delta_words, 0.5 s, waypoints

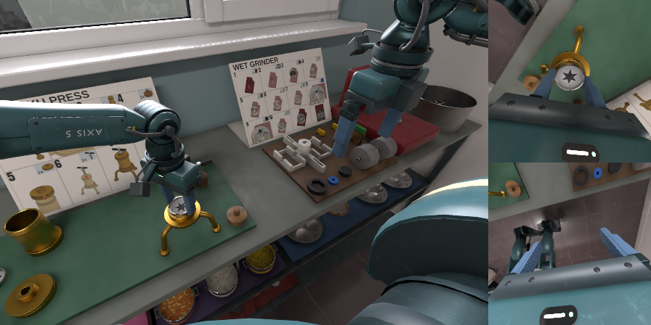R 212 231 328, 0 100 0, 88 0 48, 110. L -145 403 324, 0 100 -1, -88 1 48, 53. Base. Camera 514, 0 66 75, 100 0 0

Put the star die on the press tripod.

R right 0 L down 1 tipaway 0 open 13 B500500500
